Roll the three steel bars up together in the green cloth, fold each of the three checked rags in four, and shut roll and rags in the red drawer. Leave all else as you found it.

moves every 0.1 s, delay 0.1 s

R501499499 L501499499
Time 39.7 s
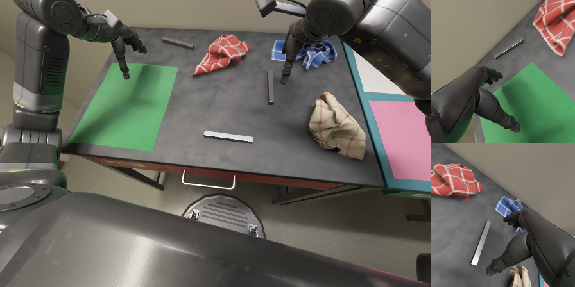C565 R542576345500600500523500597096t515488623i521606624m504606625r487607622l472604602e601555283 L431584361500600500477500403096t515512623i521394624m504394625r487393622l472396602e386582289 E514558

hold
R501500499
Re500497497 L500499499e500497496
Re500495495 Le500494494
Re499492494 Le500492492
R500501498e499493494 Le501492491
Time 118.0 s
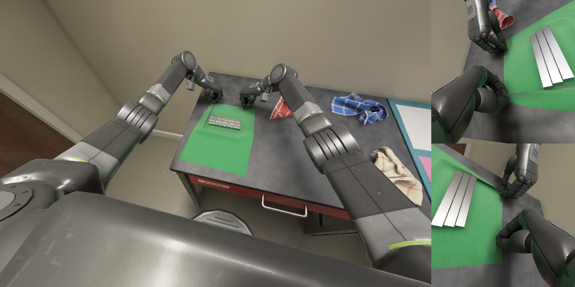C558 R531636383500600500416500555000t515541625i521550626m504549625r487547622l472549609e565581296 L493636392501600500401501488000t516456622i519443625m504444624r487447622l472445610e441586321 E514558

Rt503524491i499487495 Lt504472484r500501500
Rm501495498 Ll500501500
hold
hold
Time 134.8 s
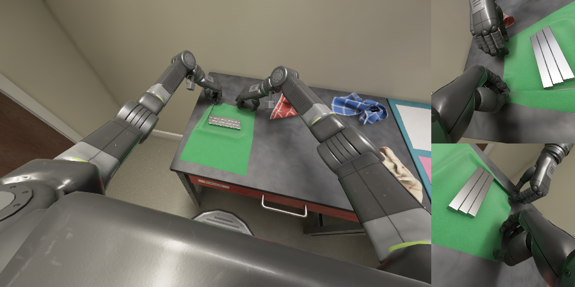C559 R532635381507599514407501536037t515521624i521573625m504572625r487573622l472574609e574581295 L493636392502600500401502488000t517452621i523442626m505453621r487451622l472448610e441586321 E514558

R497499500t500505500i500497500m500498500r500496500l500496500
Rt500499501i500499501
R498498500t500503500i500496500m500495500r500497500l500497500
Rt500503500i500495500m500495500
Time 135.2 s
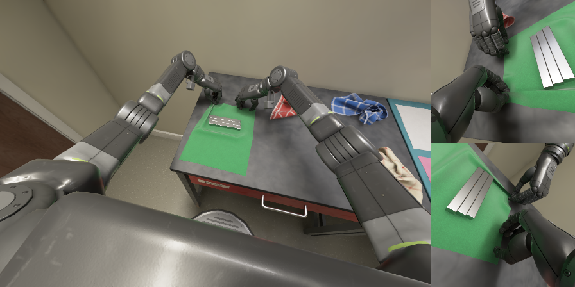C559 R531635381507599514407501536030t515525624i521570626m504570625r487568622l472570609e573581295 L493636392502600500401502488000t517452621i523442626m505453621r487451622l472448610e441586321 E514558

R498499500t500505499i500497499m500499500r500497500l501497500
R498499499t501511498i500495499m500499500
R498499499t500502500i500498500m500497500
R499499499t500503500i500497500m500498500l500499500
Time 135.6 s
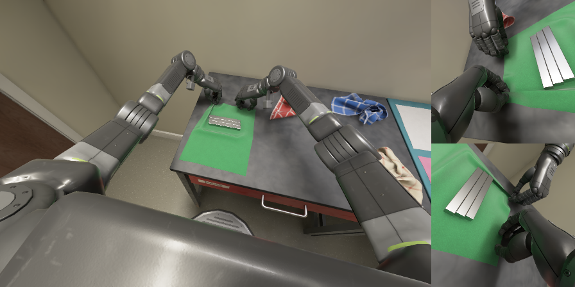C559 R530635382507599514407501536018t516533623i521564625m504567625r487565622l473567609e572581295 L493636392502600500401502488000t517452621i523442626m505453621r487451622l472448610e441586321 E514558

Rt499497501i500500501
Rt500502500i500499500m500499500
Rt501509498i500495499m500497499
Rt500498501i501500500m500499500
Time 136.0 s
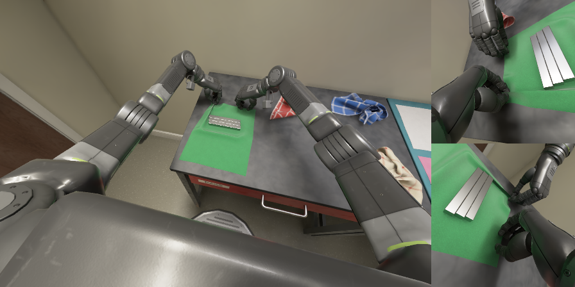C559 R530635382507599514407501536017t515533624i521563625m504565625r487565622l473566609e572581295 L493636392502600500401502488000t517452621i523442626m505453621r487451622l472448610e441586321 E514558

R501498499499501500500t499490501i500507500m500506500r500506500l500506500
R502498499t499484502i500512501m500510501r500509500l500509500
R503498499499502501500t500489500
R504499499499503502500i500505500
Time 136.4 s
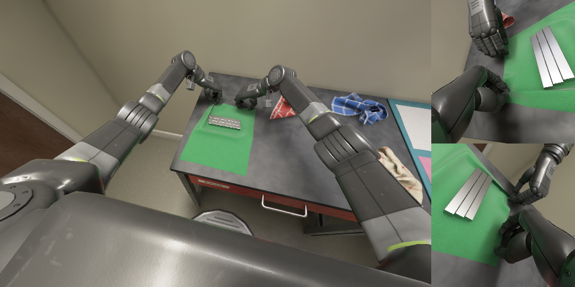C559 R530635382507599513407502537031t515524625i521570625m504571625r487571622l472573609e572580295 L493636392502600500401502488000t517452621i523442626m505453621r487451622l472448610e441586321 E514558

R504499499498504503500
R504499499498504503500t500499500
R504499499499504503500
R503499499499503502500
